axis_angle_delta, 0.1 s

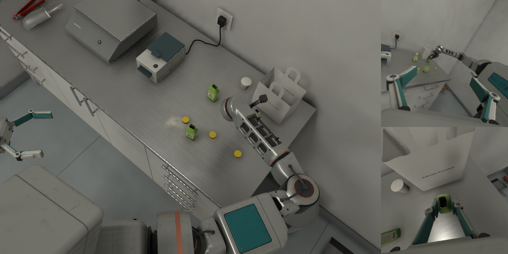R 562 -627 59, 30 -49 -82, -86 -52 0, 31. L 417 96 309, 0 -100 -7, -96 -2 28, 144. Camera -13 -268 1175, 44 -7 -90, -9 -100 4

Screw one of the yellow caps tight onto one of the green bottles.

right position: -0.1 0.1 -0.3; rotation: 0.89 0.44 -0.12 0.1; gripper: 2.2
left position: 0.0 0.0 0.0
